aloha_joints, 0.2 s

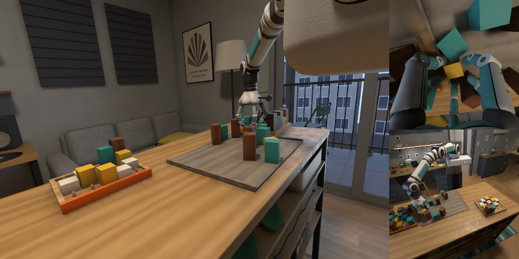R joints 34 80 36 0 64 -68, 672 -415 78, 0 0 -100, 83 56 0, 62, tips 0 -38 147, 37 -12 147, 23 32 147, -23 32 146, -37 -12 146. Torso joints 830. Base. Camera 122 285 257, 81 -55 -22, -58 -81 -8
[0.596, 1.389, 0.623, -0.001, 1.124, -1.195, 0.39, 0.000, -0.038, 0.147, 0.037, -0.012, 0.147, 0.023, 0.032, 0.147, -0.023, 0.032, 0.146, -0.037, -0.012, 0.146, 0.830, 0.000, 0.000, 0.000]

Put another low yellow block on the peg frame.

[0.594, 1.382, 0.636, -0.001, 1.118, -1.194, 0.39, 0.000, -0.038, 0.147, 0.037, -0.012, 0.147, 0.023, 0.032, 0.147, -0.023, 0.031, 0.146, -0.037, -0.012, 0.147, 0.830, 0.000, 0.000, 0.000]
